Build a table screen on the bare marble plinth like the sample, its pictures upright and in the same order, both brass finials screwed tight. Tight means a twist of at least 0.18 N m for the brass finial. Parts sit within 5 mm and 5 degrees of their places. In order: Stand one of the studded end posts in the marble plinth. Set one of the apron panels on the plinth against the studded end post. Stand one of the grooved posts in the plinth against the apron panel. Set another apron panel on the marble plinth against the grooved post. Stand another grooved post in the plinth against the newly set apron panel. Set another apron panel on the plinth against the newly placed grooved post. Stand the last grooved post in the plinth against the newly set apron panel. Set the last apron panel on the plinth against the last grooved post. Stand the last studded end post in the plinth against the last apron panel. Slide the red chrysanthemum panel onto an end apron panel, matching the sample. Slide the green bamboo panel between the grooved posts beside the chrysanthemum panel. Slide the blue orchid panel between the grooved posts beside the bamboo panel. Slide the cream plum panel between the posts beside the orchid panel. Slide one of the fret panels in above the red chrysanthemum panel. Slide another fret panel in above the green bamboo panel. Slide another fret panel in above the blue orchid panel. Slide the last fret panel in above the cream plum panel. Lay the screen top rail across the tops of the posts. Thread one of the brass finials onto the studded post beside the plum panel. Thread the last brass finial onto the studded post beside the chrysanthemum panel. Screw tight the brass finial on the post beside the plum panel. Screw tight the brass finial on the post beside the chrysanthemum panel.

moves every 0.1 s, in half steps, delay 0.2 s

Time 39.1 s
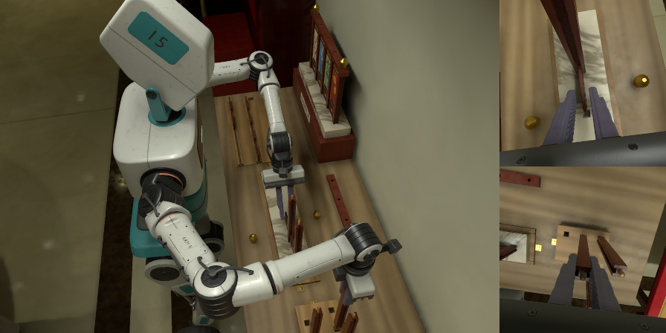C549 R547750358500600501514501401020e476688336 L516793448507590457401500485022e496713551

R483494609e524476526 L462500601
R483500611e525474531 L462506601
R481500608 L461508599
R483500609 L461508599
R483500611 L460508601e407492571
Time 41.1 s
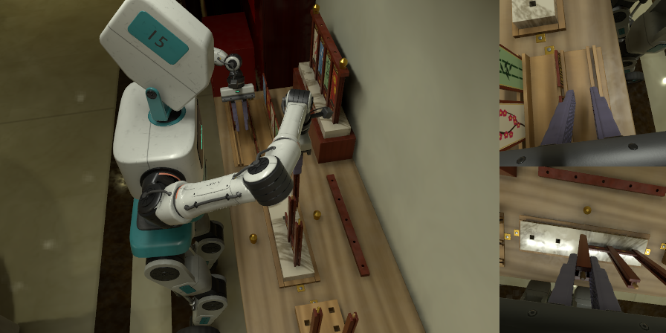C549 R520748456500600501514501401020e500669383 L476797557507590456401500485025e399712592

L467506588e483502493
L472506570e487508494
L482504548
L491504527
R500500500
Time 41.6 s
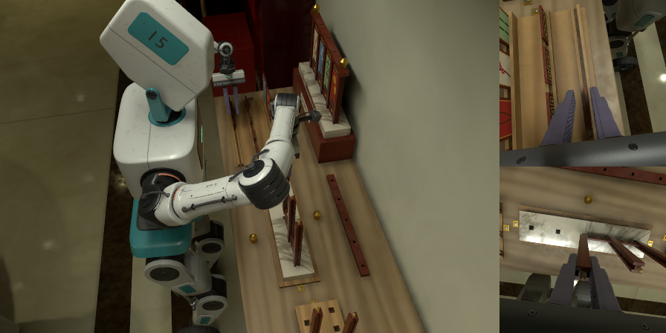C549 R515748455500600501514501401020e499669382 L467798580507590456401500485025e395712590

hold
hold
hold
R498502498 L500510500
R499506496 L500522500
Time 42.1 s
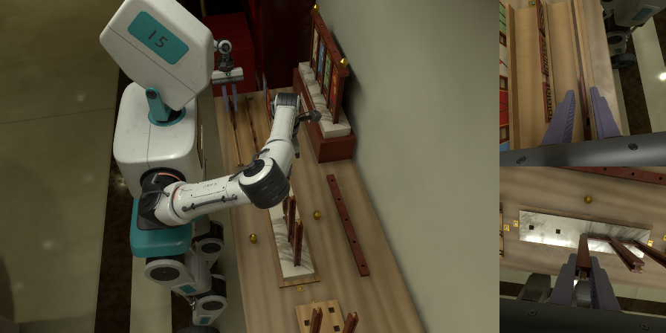C549 R515748455500600500514501401020e499669382 L467799582506590457401500485025e395712590

R499508496 L498538500
R500508498 L500548500
R500506498 L500542500
R500506500 L500530500
R500506500
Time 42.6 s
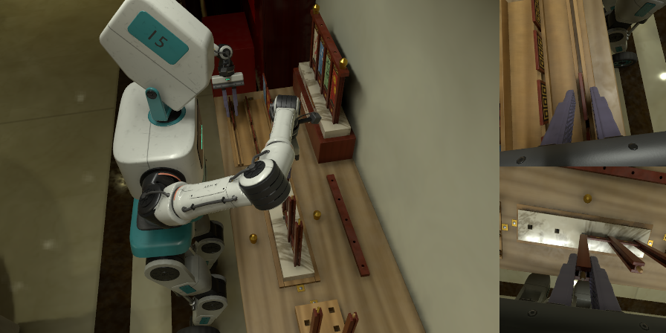C549 R515750454500600500514501401020e500669381 L467807582506590457401500486025e399712592

L498504500
L500500500
hold
hold
hold
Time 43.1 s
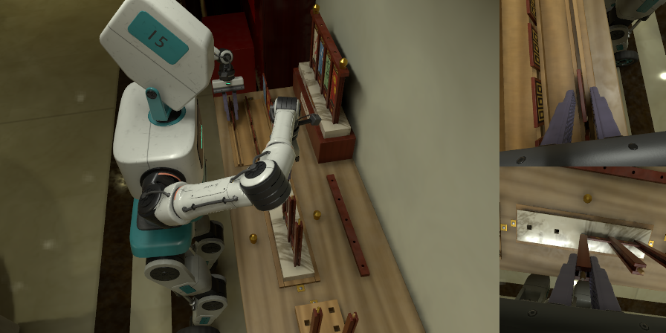C549 R515751454500600500514501401020e500670381 L466810582506590457401500485025e400712592

hold
L502500498
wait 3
R500508498
R501516496
R501518496
R500516498
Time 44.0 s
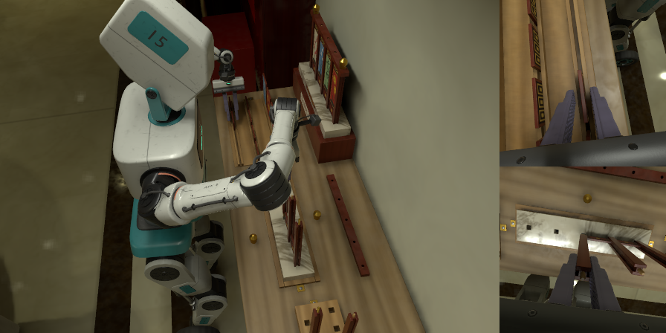C549 R515752454500600500514500401020e500670381 L467810582506590457401500485025e400712592

R500514500
R500512500
hold
hold
hold
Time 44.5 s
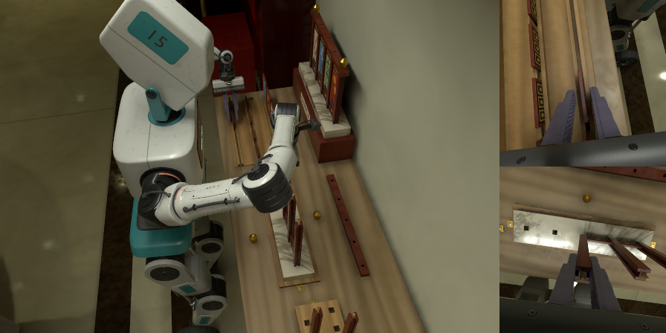C549 R515756453500600501514501401020e501672381 L467810582506590457401500485025e400712592

R500510500
R500520500
R500524500
R500520500
R500514500
R500508500
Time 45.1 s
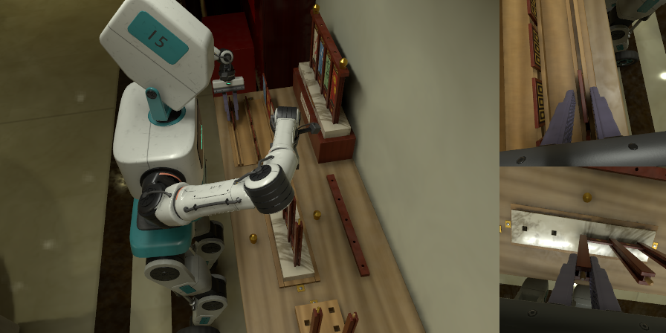C549 R515760453500600501514501401020e502673381 L467810582506590457401500485025e400712592

R500504500
hold
R500502500500500500520 L500500500500500500475
hold
hold
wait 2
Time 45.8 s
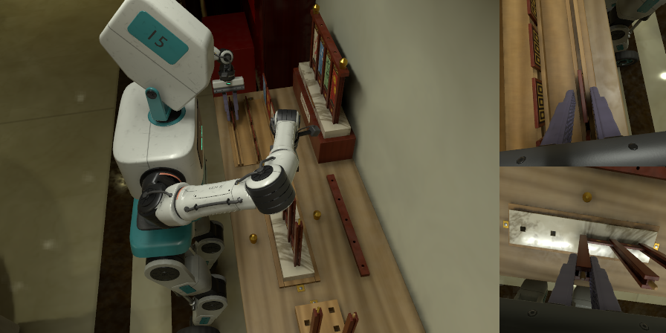C549 R515761453500600500514500401020e502674382 L467810582506590457401500485025e400712592

hold
R500498500 L500498500
R500486500 L500488500
R500470500 L500472500
R500442500 L503446496e473504489
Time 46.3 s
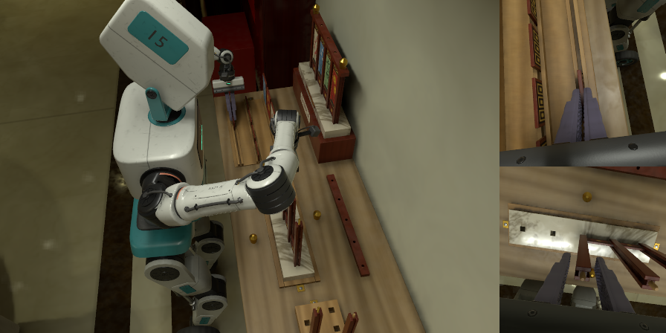C549 R515761453500600500514500401040e502674382 L467810582506590457401500485005e400712592

R501420496500500500503 L507428485
R505410483 L520438455
R512418464 L533462425
R521450435e471490444 L542484408
R530486408 L545496404
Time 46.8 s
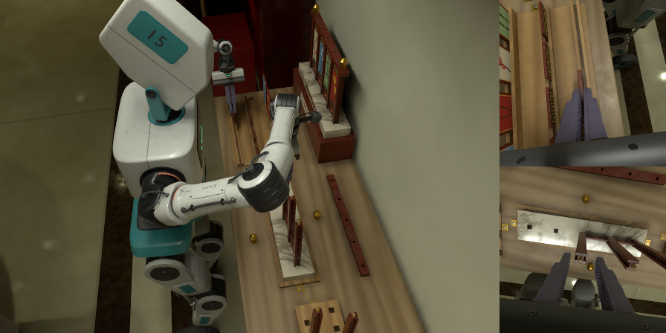C549 R516742451500600501514501401043e497667377 L470796576507590457401500485005e396712591

R532502394 L545500402
R535506392 L547502403
R534506394 L545502402
R534504394e466526435 L545502402
R534502394e463524441 L545500402
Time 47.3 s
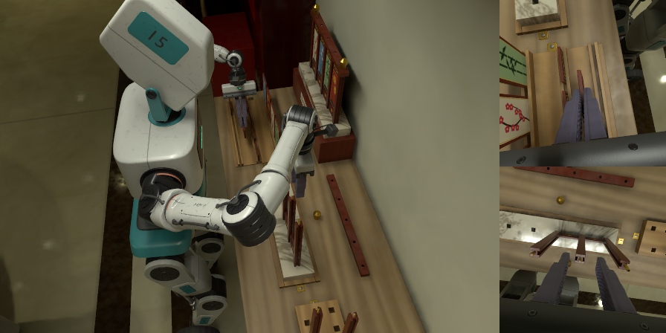C549 R524739425500600501514501401043e489673356 L482795549506590457401500486005e410711595

R534502394e464526447 L545502402
R532504396e467526454 L545502402
R534504394 L545502402
R534504394 L545500404e615494483
R534504394 L545500404
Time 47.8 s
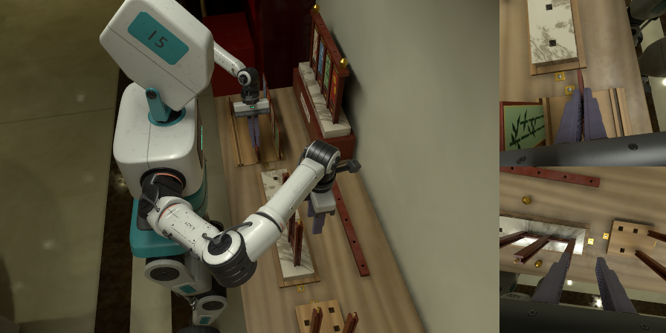C549 R533740396500600501515501401043e479681341 L494795522506590457401500486005e437711596

R534504394 L547500405
R534504396 L545502402
R534504396 L545504402
R534502396e493506493 L541506406
R531502402e498502498 L533508414
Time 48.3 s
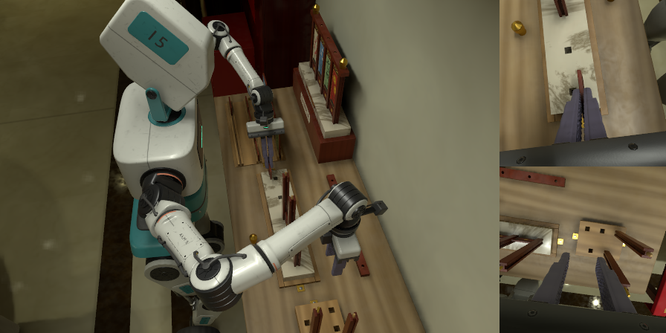C549 R541741370500600501514501401043e475686336 L505796498506590457401500486005e462711587

R527502413e506500503 L523512423
R521502437 L518518430
R515500462 L515518436
R507500483 L510514451e536504455
L506510466e523500470
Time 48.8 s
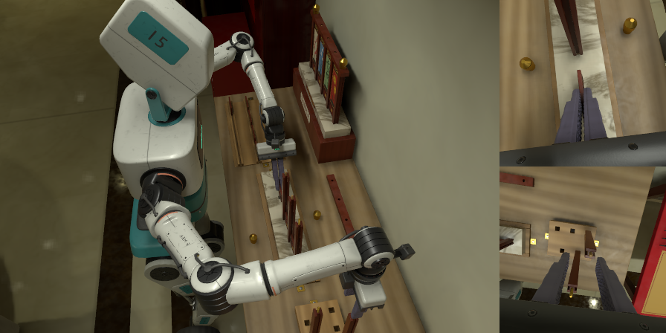C549 R549741345499600501514501401043e476687336 L513800473506590457401500485005e486715568

L503504484e511502484
Le503502494
hold
hold
hold
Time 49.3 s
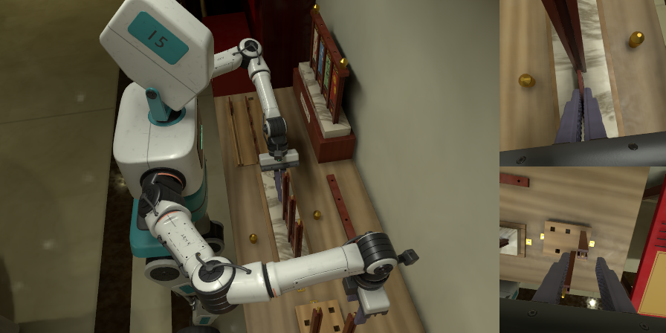C549 R549741343500600500514500401043e476687336 L514801467506590457401500485005e489715564

hold
hold
L498500502
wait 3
R500512500 L501502494
R500526500 L500502490
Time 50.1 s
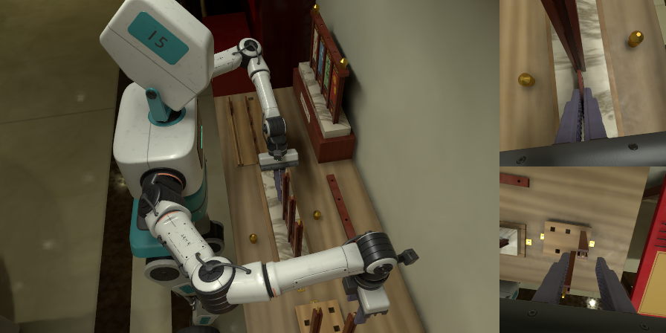C549 R549741343500600500514500401043e476687336 L514801467506590457401500485005e488715564

R500544498 L500500490
R500558498 L501500494
R500566500
R500564500 L501500496
R500548500 L501500494
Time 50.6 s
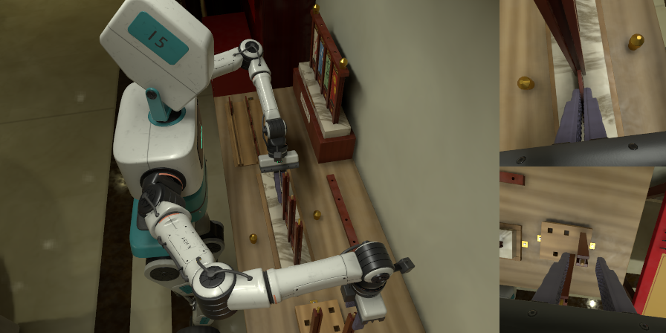C549 R549754343500600500514500401043e475692334 L514802465506590457401500485005e489715562

R500532500 L501502494
L501504496
R500504500 L501504496
hold
hold
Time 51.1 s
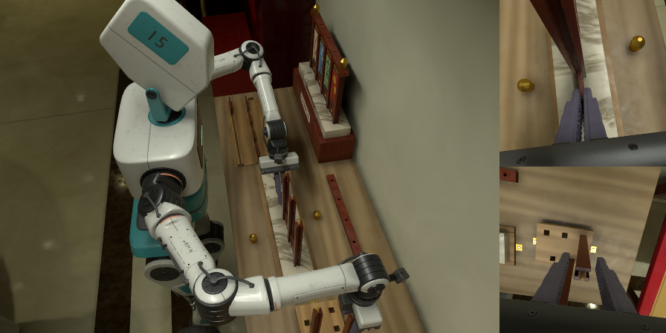C549 R549761343500600500514500401043e475695333 L514802464506590457401500485005e490716561

hold
hold
R500500500500500500460 L500500500500500500517
R500500500500500500460
R500500500500500500460
hold
R500500500500500500461
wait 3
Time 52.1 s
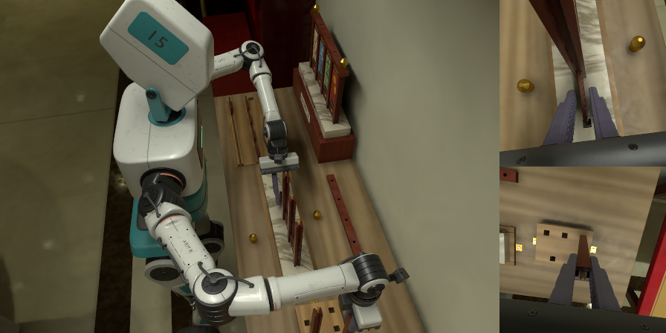C549 R549761343500600500514500401020e475695333 L514802464506590457401500485022e490716561

R500492500 L499496504
R500480500 L498484510
R499456504 L496466524
R499430508 L491446539
R494428534e503472509 L483446562500500500503
R490452571e504472511 L474466583
R485478599e508480512 L465490597
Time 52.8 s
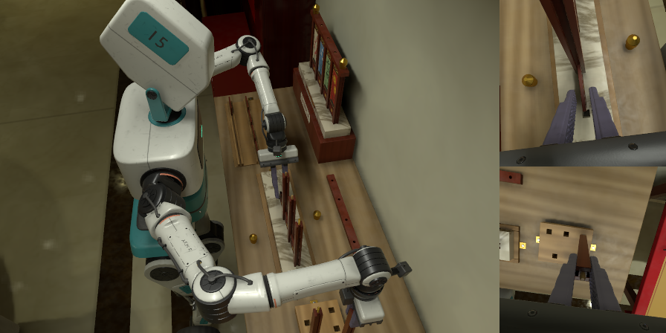C549 R549750345500600500514500401020e475690335 L513793471507590457401500485022e484710570

R484494607e514484515 L462502601
R483500609 L460506601
R483500609 L460508601
R481500610 L460508601
R483500611 L462508603
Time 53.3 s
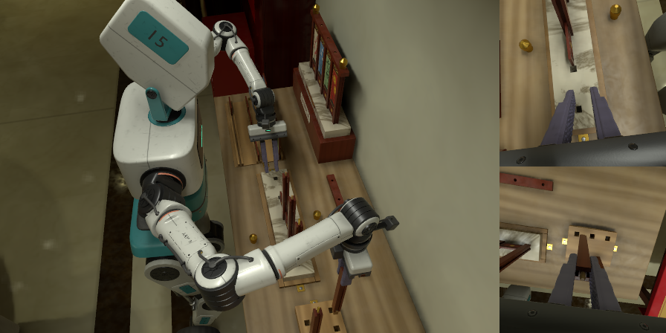C549 R545746372500600500514500401020e479686339 L503791497507590457401501485025e458710590

R483500609e532478538 L462508603
R483500609502500500500e533474544 L462506603
R483500609e536476551 L460506601
R483500609e537478555 L460508601
R483500609e536480561 L462508601
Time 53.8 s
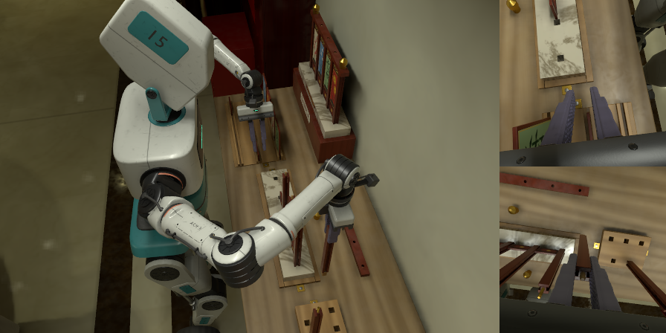C549 R541746402500600500514500401020e488680350 L493793525507590457401500485025e427711597

R483500611e535482567 L462508601
R483500609e534484573 L462508603
R483498609e532484576 L462508603
R483498609 L462506601
R483500609 L462506601e462506487
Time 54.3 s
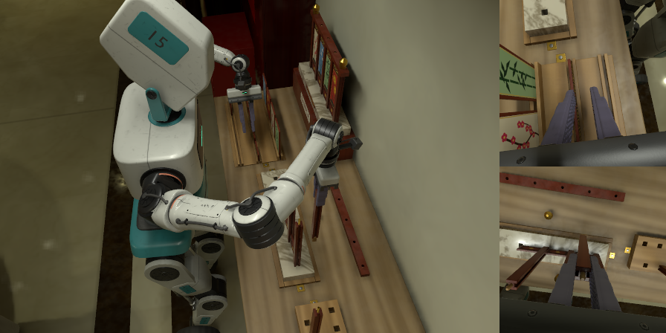C549 R536746432500600500514500401020e498675370 L483795553507590457401500485025e406711594

R483500609 L460508601
R483500609 L462508601
R481500608 L462508603
R479500608 L462508601
R468502590 L463508597e504506501
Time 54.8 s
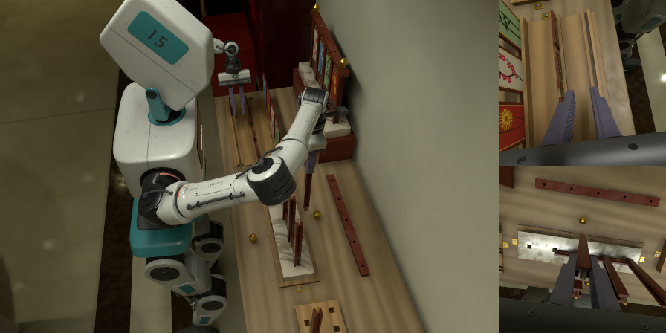C549 R532746462499600500514500401020e504673395 L473797581507590456401500485025e399712592

R453502559 L466506590
R443502527 L473504573
R437504503 L482504548
R443506490e491480484 L489502527
R457504489 L496500510
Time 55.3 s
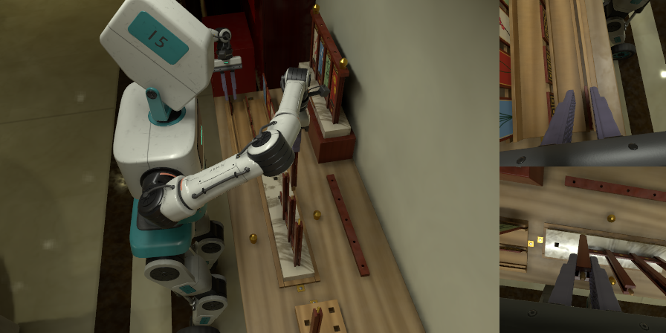C549 R520747479500600501514501401020e503672405 L464798604507590456401500485025e402712593

R473502491
hold
hold
hold
R497502495 L500512500
